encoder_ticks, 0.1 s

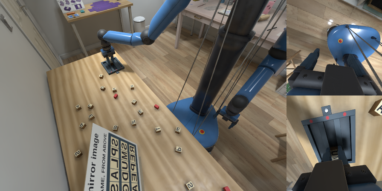R joints 61 30 64 0 -95 -137, 337 -684 812, 0 0 -100, 97 -25 0, 25. L joints -5 -40 100 0 -60 0, 134 211 625, 0 0 -100, -8 -100 0, 94. Torso joints 676. Base. Camera 777 141 1448, -43 -47 -77, -68 73 -6
2745,2395,2779,2048,967,495,25,1991,1596,3186,2047,1360,2052,94,676,0,0,2048

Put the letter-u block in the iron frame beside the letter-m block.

2745,2395,2779,2048,967,495,40,1991,1596,3187,2047,1360,2052,94,676,0,0,2048
